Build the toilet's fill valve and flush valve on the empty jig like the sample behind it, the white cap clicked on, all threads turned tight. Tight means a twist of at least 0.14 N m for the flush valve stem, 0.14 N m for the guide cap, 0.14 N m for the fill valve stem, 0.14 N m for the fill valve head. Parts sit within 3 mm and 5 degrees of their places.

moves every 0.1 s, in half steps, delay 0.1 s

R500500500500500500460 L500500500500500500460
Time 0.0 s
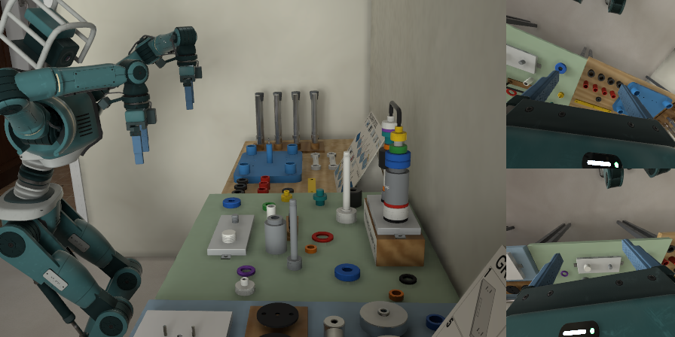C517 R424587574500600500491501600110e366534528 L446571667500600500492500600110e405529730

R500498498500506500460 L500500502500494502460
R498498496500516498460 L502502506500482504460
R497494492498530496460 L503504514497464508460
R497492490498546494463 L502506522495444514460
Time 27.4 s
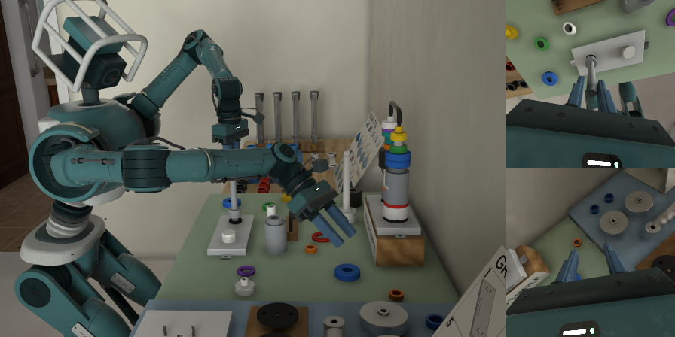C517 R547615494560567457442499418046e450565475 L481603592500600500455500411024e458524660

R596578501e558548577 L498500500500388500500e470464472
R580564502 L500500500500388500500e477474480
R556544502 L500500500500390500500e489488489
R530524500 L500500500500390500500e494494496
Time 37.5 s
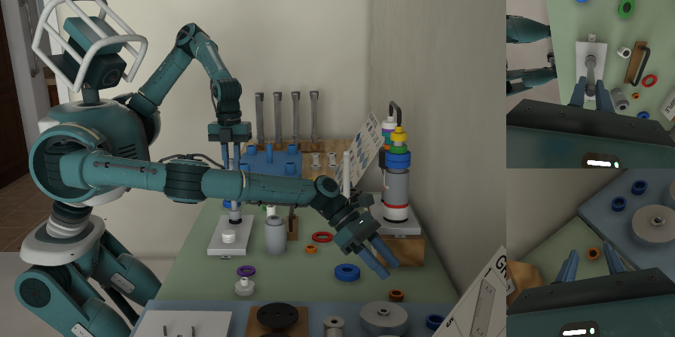C517 R568632495561567457442500418046e465578495 L481603592500600500597500474017e454519655

hold
hold
L500500500500506500500
L500500500500544500500
L500500500500590500500
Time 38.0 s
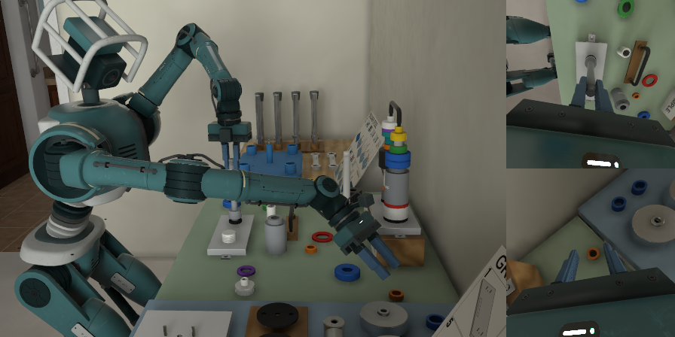C517 R568632495561567457442500418046e465578495 L481603591500600500596500472016e454519656

L500500500498614500500e526532524
L500500500498618500500
L500500500500620500500
L500500500500620500500
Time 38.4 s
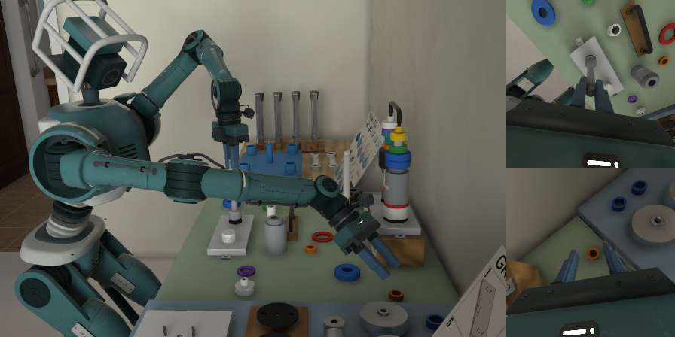C517 R568632495561567457442500418046e465578495 L481604591500600500561500421016e459525660

L500500502500620500500
L500500502500618500500e519532515
L500500502500618500500
L500500502500620500500
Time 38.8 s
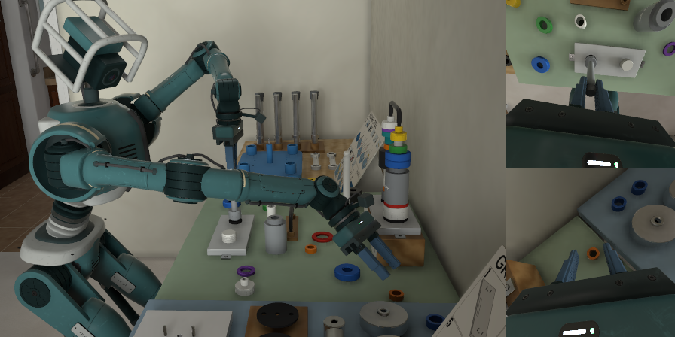C517 R568632495561567457442500418046e465578495 L481604591500600500467500406016e464533664

L502502502500620500500e515530509
L502502502500620500500
L502502502500618500500
L502502502500618500500e512526507
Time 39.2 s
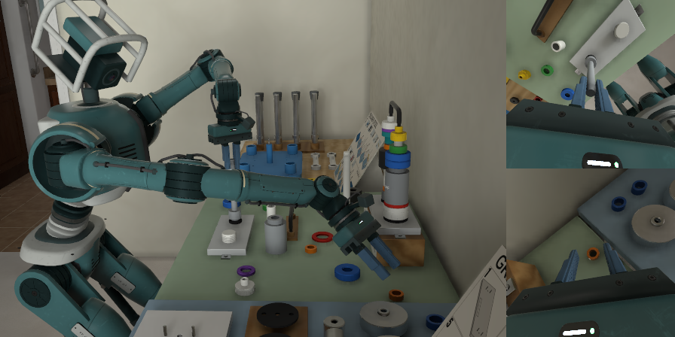C517 R568632495561567457442500418046e465578495 L481604591500600500406500466016e468540665

L502502502500620500500
L502502502500620500500
L502502502500620500500
L502502502500618500500e508522505
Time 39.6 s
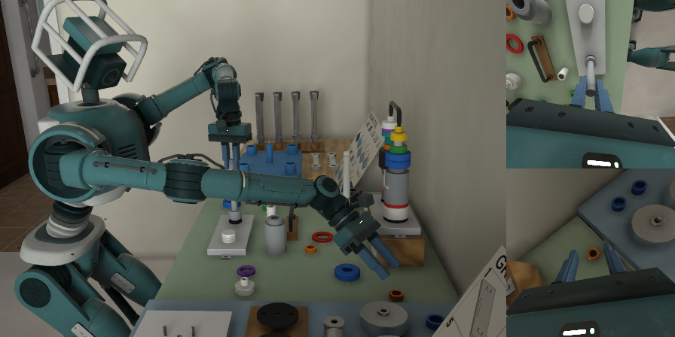C517 R568632495561567457442500418046e465578495 L481604591500600500414500551016e471546666

L502502502500618500500
L502502502500620500500
L502502502500620500500
L502502502500620500500e506518504
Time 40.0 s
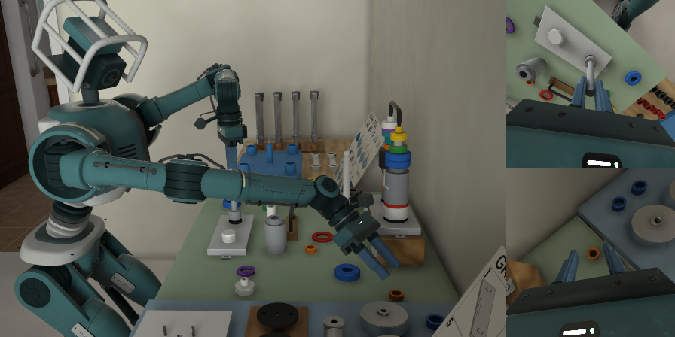C517 R568632495561567457442500418046e465578495 L481604591500600500483500599016e473552667

L502502502500620500500
L502502502500620500500
L502502502500620500500
L502502502500614500500e504516500
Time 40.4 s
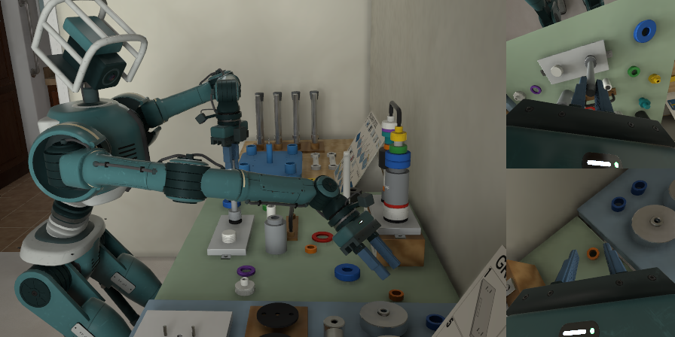C517 R568632495561567457442500418046e465578495 L481604591500600500566500575016e474556667

L502502502500576500500
L502502502500530500500
hold
hold
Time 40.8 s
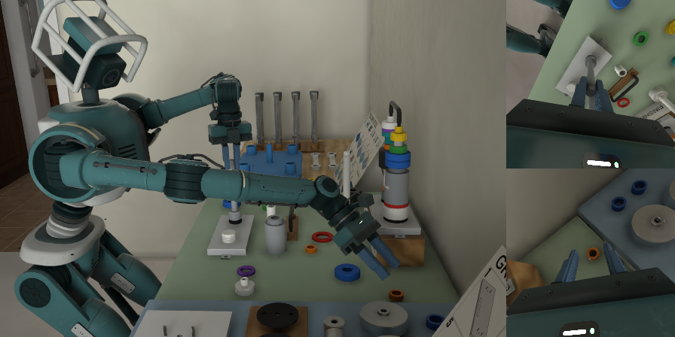C517 R568632495561567457442500418046e465578495 L481604591500600500596500529016e475559667

L500500500500500500500
hold
hold
hold
L500500500500500500500
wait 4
L500500500500500500510
L500500500500500500508
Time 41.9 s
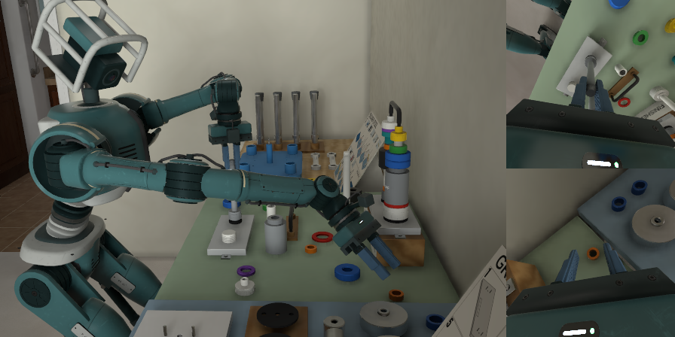C517 R568632495561567457442500418046e465578495 L481604591500600500596500528016e475559666

hold
hold
L500500500500472500500
L502502502500424500500
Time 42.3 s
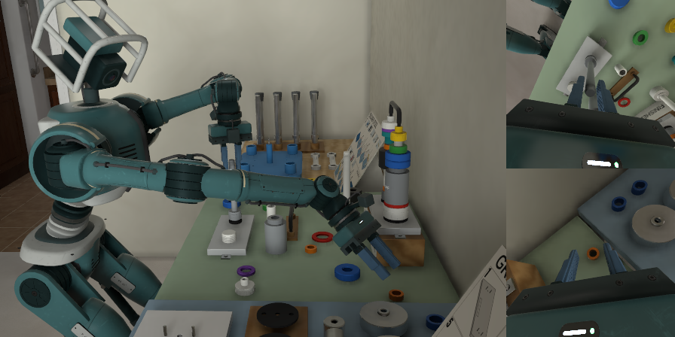C517 R568632495561567457442500418046e465578495 L481604591500600500595500530024e475559666

L502502502500392500500
L500500500500382500500e494480502
L500500500500380500500
L500500500500380500500e492474501
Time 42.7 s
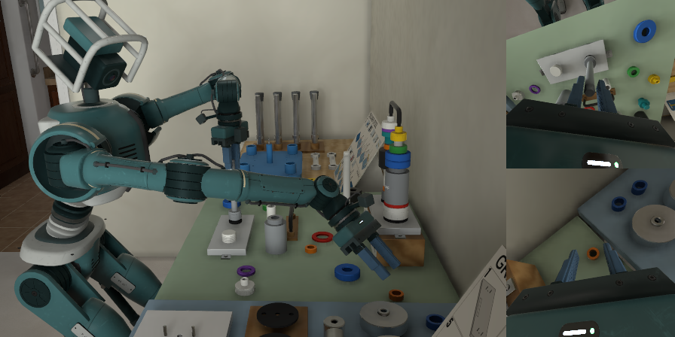C517 R568632495561567457442500418046e465578495 L481604591500600500547500588024e474556667

L500500500500380500500
L500498500500382500500
L500500500500382500500e490476499
L500500500500380500500
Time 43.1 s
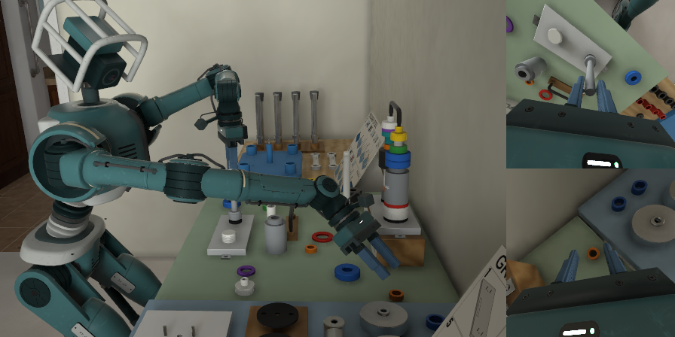C517 R568632495561567457442500418046e465578495 L481604591500600500472500596024e473551667

L500500498498380500500
L500500500498380500500e488472499
L500500500500380500500
L498498500500380500500
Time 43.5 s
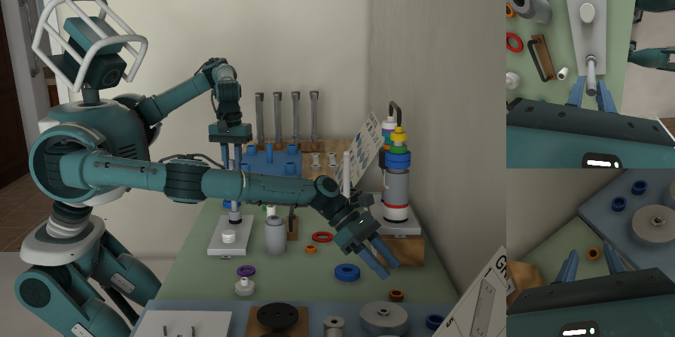C517 R568632495561567457442500418046e465578495 L481604592500600500405500530024e470546667

L498500500500382500500e486472495
L500500500500382500500
L500500500500380500500
L500498500500380500500e482466493
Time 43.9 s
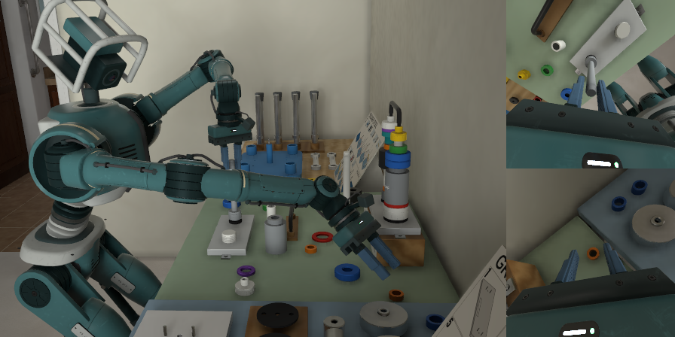C517 R568632495561567457442500418046e465578495 L481604591500600501416501446024e468540665

L500500500500380500500
L500500498500380500500
L500500500498380500500e479466488
L500498500500382500500
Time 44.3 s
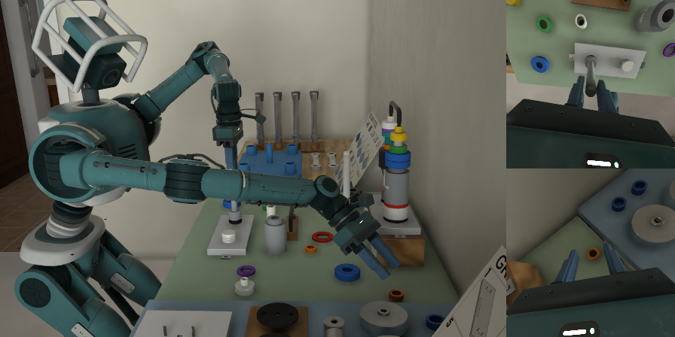C517 R568632495561567457442500418046e465578495 L481604591500600500489500401024e464533663

L498498500500382502500
L500500498500382502500
L500500500500382500500e472462476
L500500500500380500500
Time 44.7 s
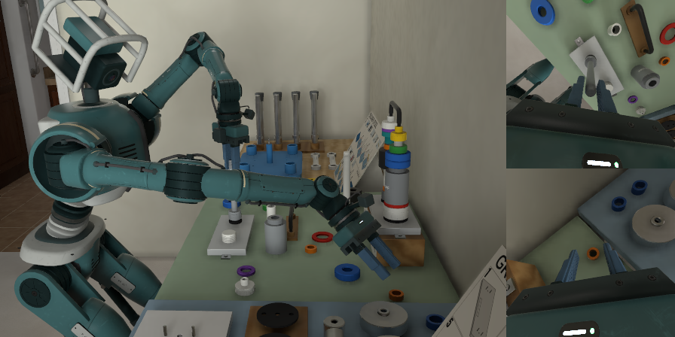C517 R568632495561567457442500418046e465578495 L481604591500600500561500421024e459526660

L500500500500406500500
L500500500500452500500
L500500500500488500476
hold
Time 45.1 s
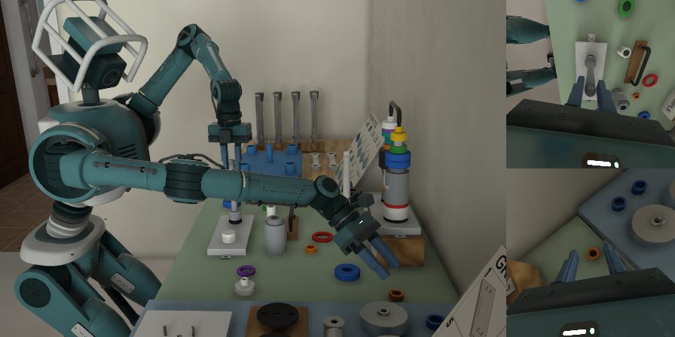C517 R568632495561567457442500418046e465578495 L481604591500600500597500474024e455520656

hold
hold
hold
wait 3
L500500500500526500500
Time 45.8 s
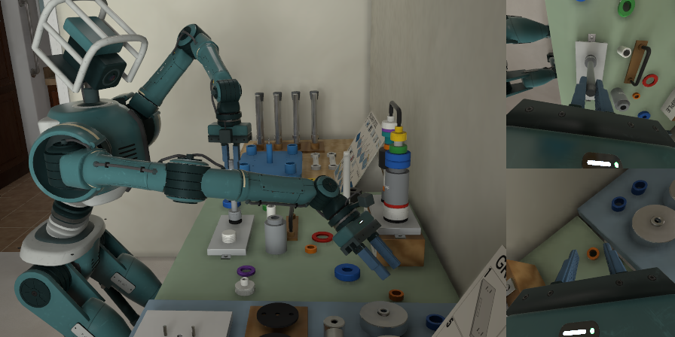C517 R568632495561567457442500418046e465578495 L481604591500600500596500473016e455520656

L500500500500572500500
L500500500500608500500
L500500500500618500500
L500500500500620500500e525534520
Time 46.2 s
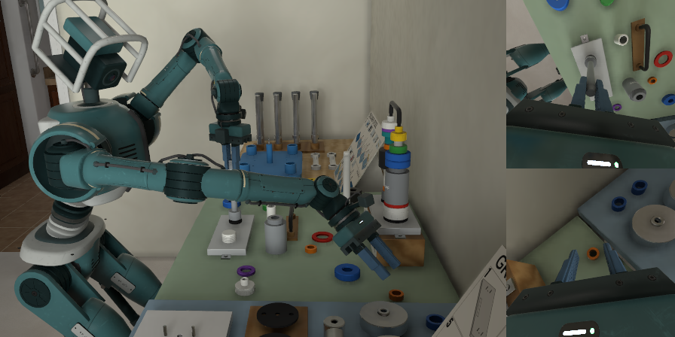C517 R568632495561567457442500418046e465578495 L481604591500600500575500434016e458524659

L500500500500618500500
L500500500500620500500
L502500502500620500500
L500500502498620500500e517530513
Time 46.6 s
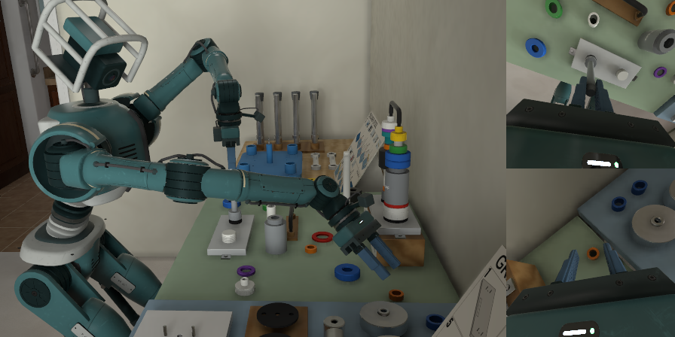C517 R568632495561567457442500418046e465578495 L481604591500600501496501400016e463532663

L500500500498620500500
L500502500500620500500
L502502502500618500500
L502502502498618500500e511528509
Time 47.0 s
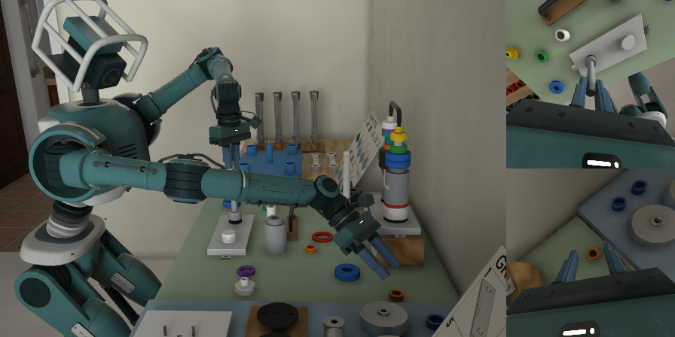C517 R568632495561567457442500418046e465578495 L481604591500600501421500439016e467538665

L502502502500620500500
L502502502500620500500
L502502502500620500500
L502502502500618500500e510524505
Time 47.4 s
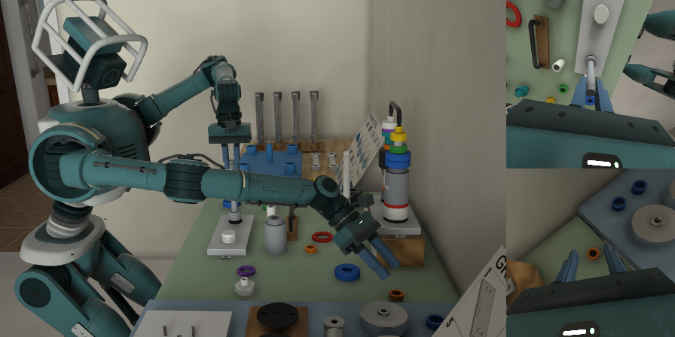C517 R568632495561567457442500418046e465578495 L481604591500600500403500523016e470545666

L502502502500620500500
L502502502500620500500
L502502502500620500500
L502502502500618500500e506520502
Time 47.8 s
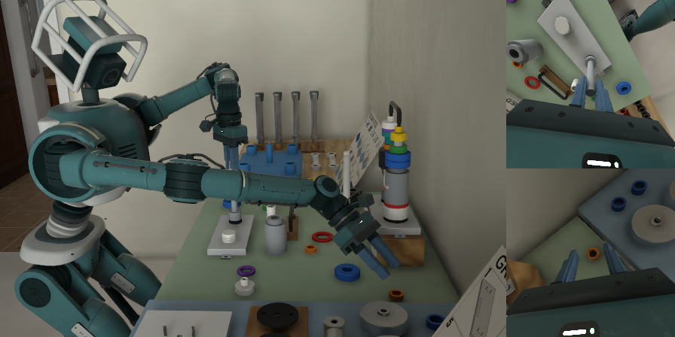C517 R568632495561567457442500418046e465578495 L481604591500600500455500589016e472550667

L502502502500620500500
L502502502500620500500
L502502502500620500500e506520500
L502502502500620500500
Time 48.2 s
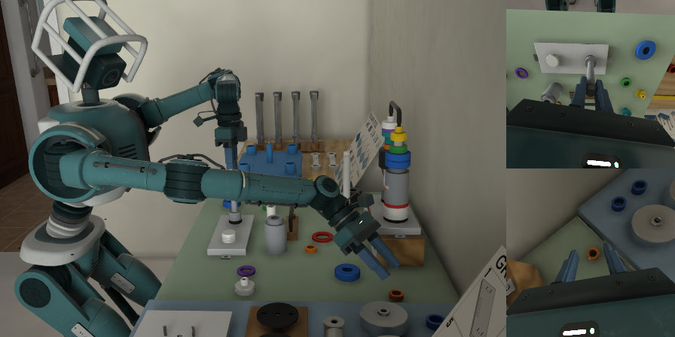C517 R568632495561567457442500418046e465578495 L481605591500600500540500592016e474556667

L502502502500622500500
L502502502500594500500
L502502502500546500500
L502502502500512500500
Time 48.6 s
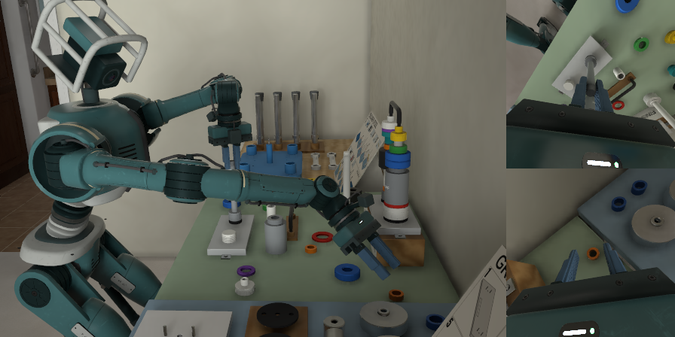C517 R568632495561567457442500418046e465578495 L481605591500600500594500534016e475560667

hold
hold
L500500500500500500500
hold
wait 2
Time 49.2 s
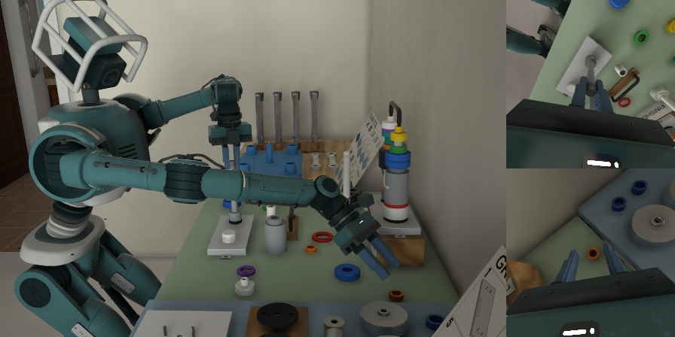C517 R568632495561567457442500418046e465578495 L481605591500600500596500528016e475560666

L500500500500500500500
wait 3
R500500500500500500494 L500500500500500500510
L500500500500500500508
hold
hold
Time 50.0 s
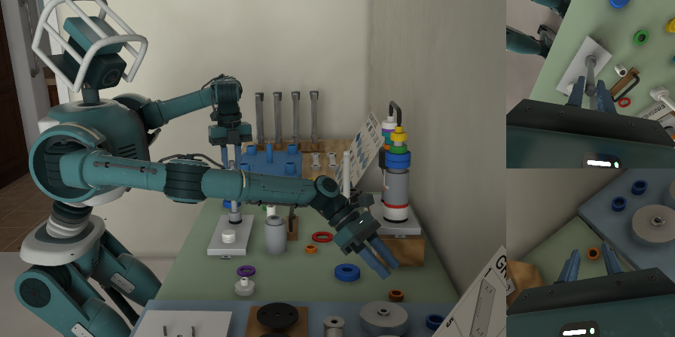C517 R568632495561567457442500418040e465578495 L481605591500600500596500528024e475560666

R502502500 L500500500500488500500
R508510495 L500500502500450500500
R515520491 L502502502500412500500
R515538489 L502502500500394500500
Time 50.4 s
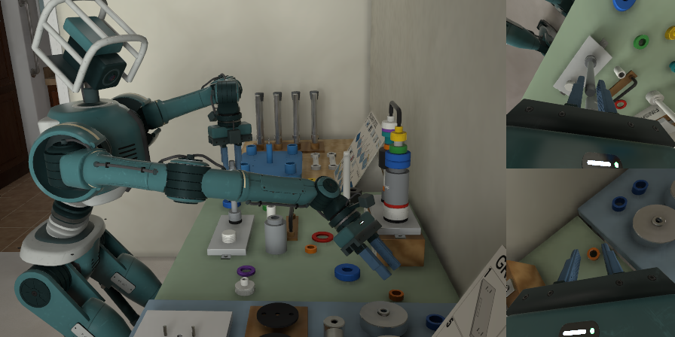C517 R569633495561567457442500418040e465579496 L481605591500600500591500542024e475559667

R513550493 L500500500500390500500e494478500
R506546494 L500500500500390500500
R502532500 L500498500500390500500
R500516500 L500500500500390500500e494480500
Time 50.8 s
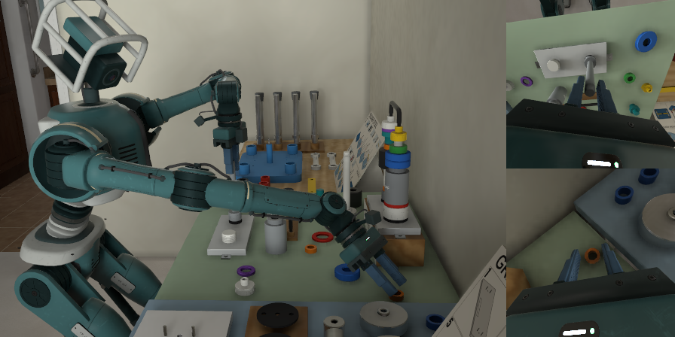C517 R571642493561567457442500418040e467585501 L481605591500600500533500594024e474556667

R500504500500498500481 L500500498500390500500
L498500500500390500500
R500500500500500500500 L500500500498390500500e490476501
R500500502 L500500500498392500500
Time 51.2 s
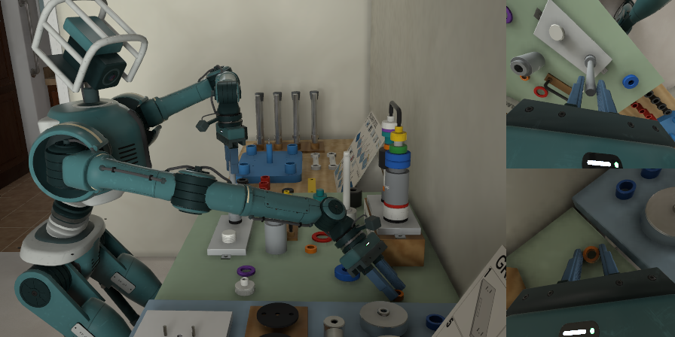C517 R571644493561567457443500418030e467586501 L481605591500600501454499589024e473552666

L500498500500402500500
R500500500500500500492 L500500500500440500500
L500500500500478500476
L500500500
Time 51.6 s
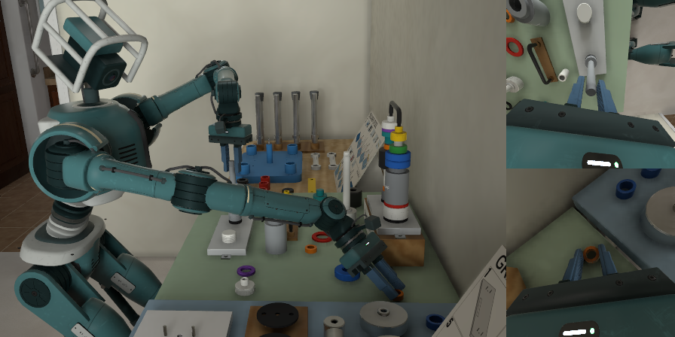C517 R571644493561567457442500418029e467586502 L481605591500600500410500543024e471548667

hold
hold
hold
hold
L500500500500510500500
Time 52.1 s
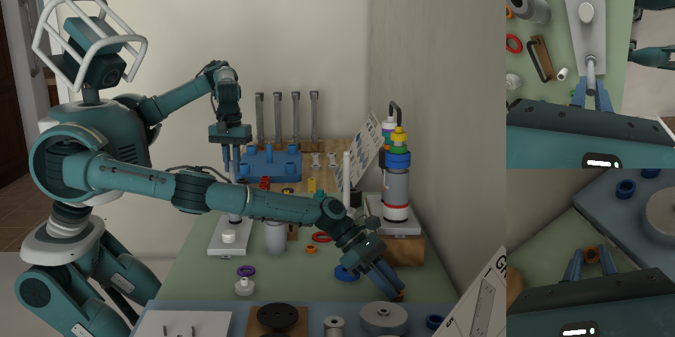C517 R571644493561567457442500418029e467586502 L481605591500600500409500541016e471548666

L500500500500550500500
L500500500500590500500e506516502
L500500500500606500500
L500500500500610500500
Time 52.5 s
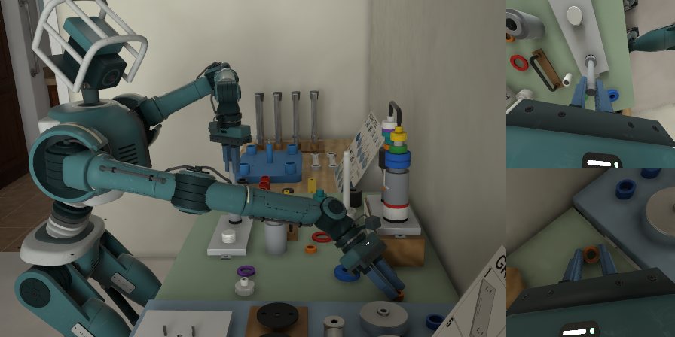C517 R571644493561567457442500418029e467586502 L481605591500600500422500562016e472550667

L500500500500612500500
L500500500500610500500e506518500
L500500500500610500500
L500500502500608500500
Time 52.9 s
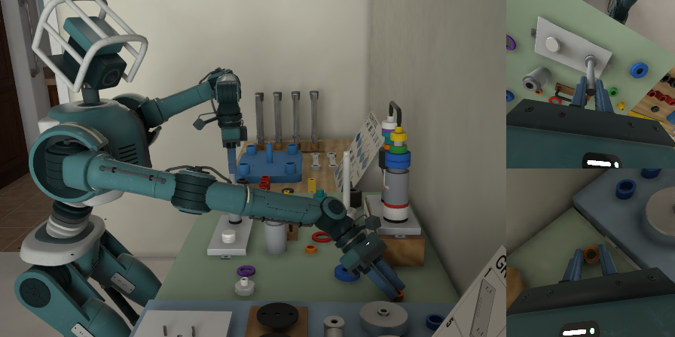C517 R571644493561567457442500418029e467586502 L481605591500600500501500600016e474555667

L500500502500600500500
L500500502500592500500e502508500
L500500502500582500500
L500502502500574500500
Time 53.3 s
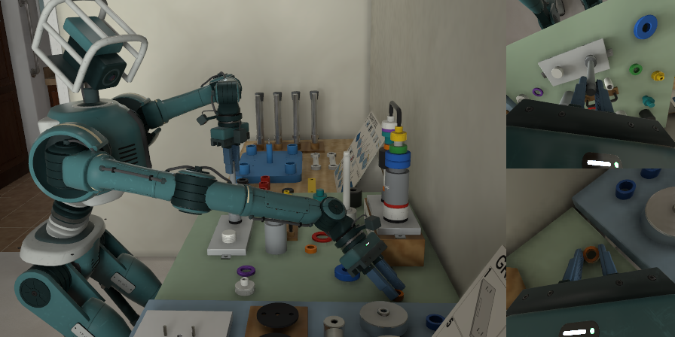C517 R571644493561567457442500418029e467586502 L481605591500600500567500574017e475558667

L502502502500568500500
L502500502502558500500
L502500502500536500500
hold
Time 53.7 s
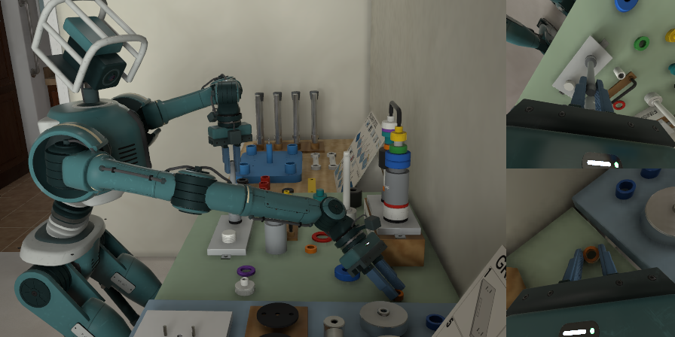C517 R571644493561567457442500418029e467586502 L481605591500600500594500534017e476560666

hold
hold
hold
L500500500
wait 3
L500500500500500500516
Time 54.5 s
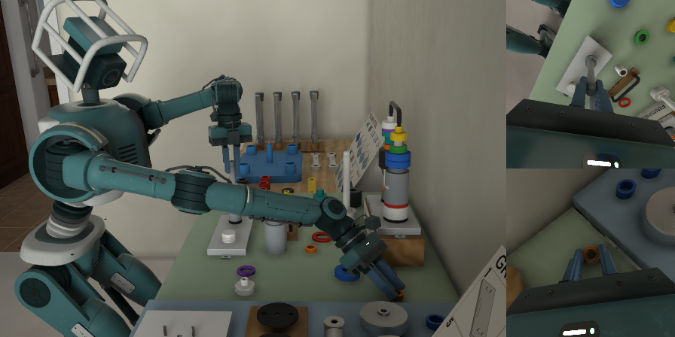C517 R571644493561567457442500418029e467586502 L481605591500600500596500528016e476561666

hold
hold
L500500500
R500498500 L500498500500500500540
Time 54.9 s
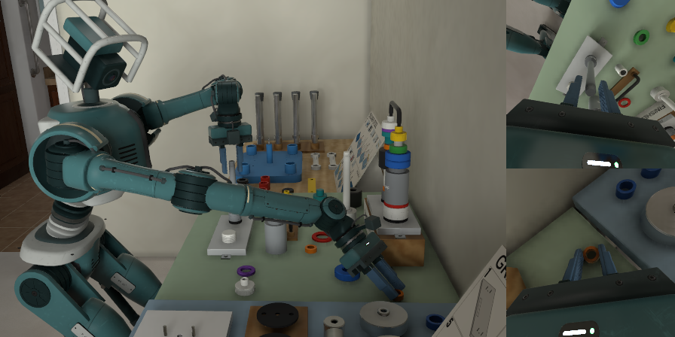C517 R571644493561567457442500418029e467586502 L481605591500600500596500528032e476561666

R500488500 L502486502
R498474502 L502468502
R485466519500494500500 L500450502
R467466542500486500500 L500442500
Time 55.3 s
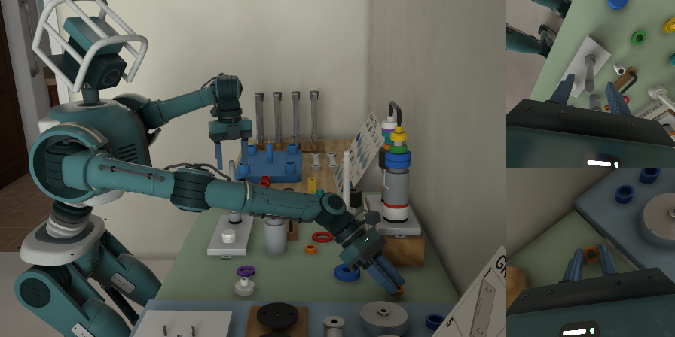C517 R571640494561567457443500418029e467585500 L481600591500600500596500528063e475559666

R447462566500482500500 L500458500502486500500
R433454585502482502500 L502480502504468502500
R425450593502482502500 L510492507504446502500
R423450594500482502500 L517494511506428504500e494482502
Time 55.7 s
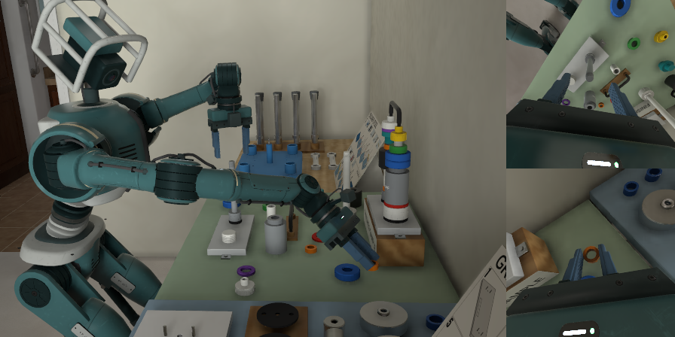C517 R560633506566566465452500412029e462576489 L481593591499600501592500538072e475555665

R423452594500480502500 L527496516506418506500e491482507
R425452597502478502500 L535500519505414508500
R425452595502476500500e489464491 L541504521503414508500
R423450596500476500500 L546508524501414508500
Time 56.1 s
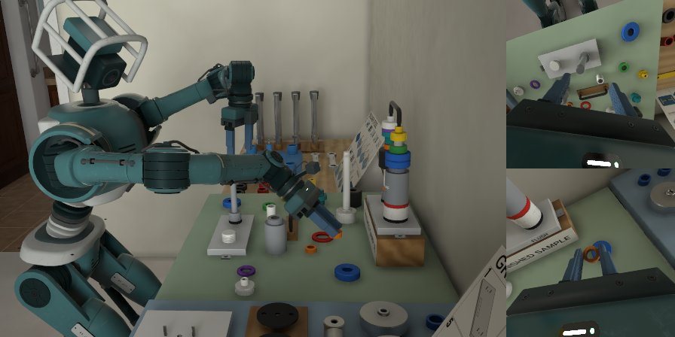C517 R542621528571567477468500405029e458569483 L488592595492600503550501587072e473552665

R421450596500474502500 L552512526501414510500
R423452596500472502500 L558516526499416510500
R422450598500472502500e503466516 L562520527497414510500e497508518
R422450598502472500500e506462525 L562522527497416510500e495508518
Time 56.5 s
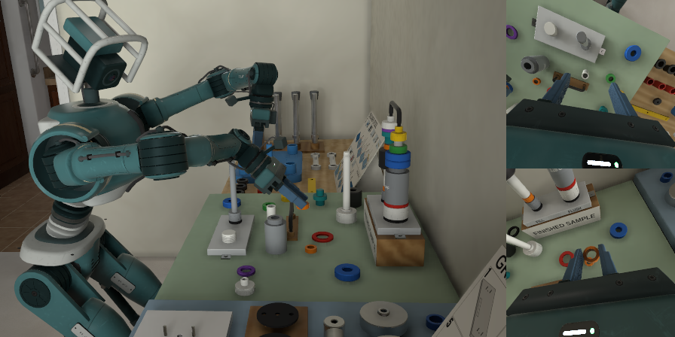C517 R526611545574567489485500401029e457562483 L498595600486599497496502600072e473554669

R420450598502472500500 L566526527495414510500e497514518
R421452596500474502500 L568530525493414508500
R421452596500474502500 L568532525491416507500
R421452596500476500500 L570534525490416505500
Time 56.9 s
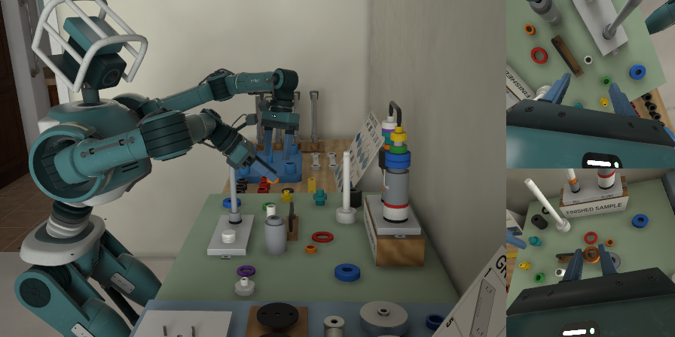C517 R507599568574567505507500400029e458553490 L514601606485597482431503573072e472557672

R421452592502478500500e510458557 L570536523490416503500
R425456587500480500500 L572536525490416503500
R443466568500484500500 L570538523488416501500
R463478543500490500500 L570540523486414501500e493514519
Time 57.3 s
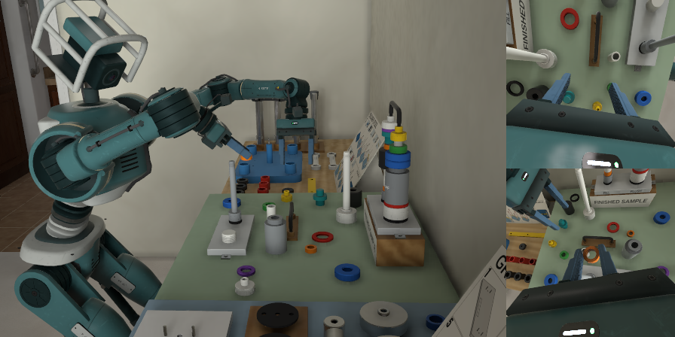C517 R490590586573566517523500403029e460545501 L529608611498595468402504519072e472562676

R482488521 L570538523486414499500
L570536523488416497500
L570536525488416495500
L570536527488414493500
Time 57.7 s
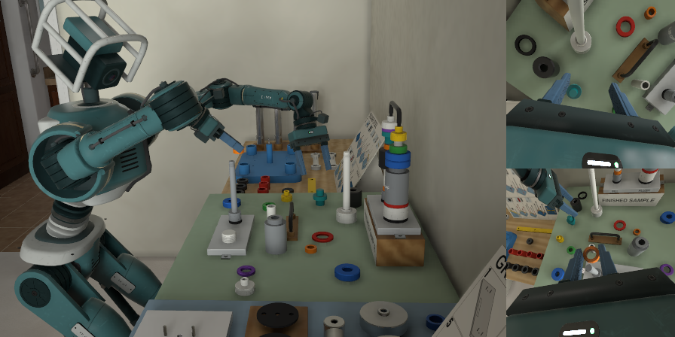C517 R487588590572567519525500403029e461543506 L544617616520591465410503457072e471565679

L568536529490414493500
L568536529491416491500
L566536529491418489500e514494469
L560532527493422489500
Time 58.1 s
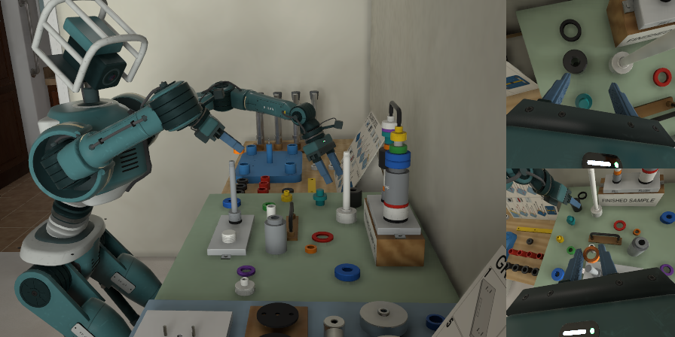C517 R487588590572567519525500403029e461543506 L557623622541588476446502416072e472566677

L545522521497440492500
L529516514498460494500
L514508507498480496500
L504502502
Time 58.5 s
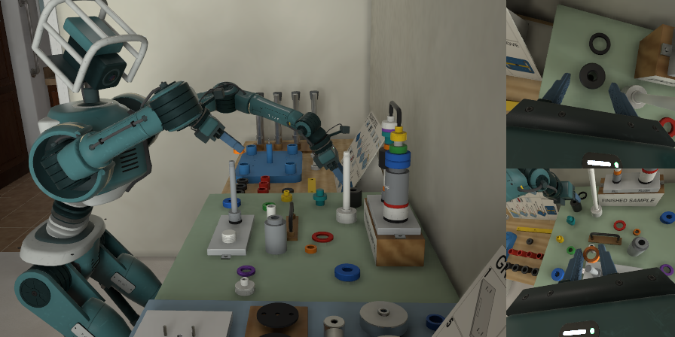C517 R487588590572567519525500403029e461543506 L568629626554584495490500401072e475566669

L500500500
hold
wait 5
R498500500
hold
